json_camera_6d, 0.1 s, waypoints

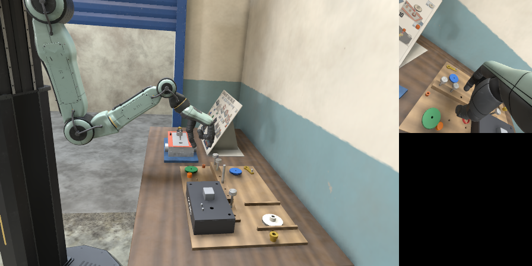R 9 42 1076, 3 95 32, 100 -4 3, 25, tips 19 26 149, 20 88 150, 8 53 89, -14 49 80. Base. Camera 1343, 7 -94 -32
{"arm": {"position": [0.009, 0.042, 1.076], "rotation": [-0.039, -0.315, 0.948, 0.999, -0.036, 0.029], "gripper": 0.025, "thumb": [0.019, 0.026, 0.149], "index": [0.020, 0.088, 0.150], "middle": [0.008, 0.053, 0.089], "ring": [-0.014, 0.049, 0.080]}, "base": [0.000, 0.000, 0.000]}

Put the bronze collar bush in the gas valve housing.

{"arm": {"position": [0.040, 0.061, 1.026], "rotation": [-0.076, -0.303, 0.950, 0.996, -0.063, 0.060], "gripper": 0.021, "thumb": [0.019, 0.029, 0.148], "index": [0.020, 0.083, 0.150], "middle": [0.008, 0.053, 0.089], "ring": [-0.013, 0.049, 0.079]}, "base": [0.000, 0.000, 0.001]}
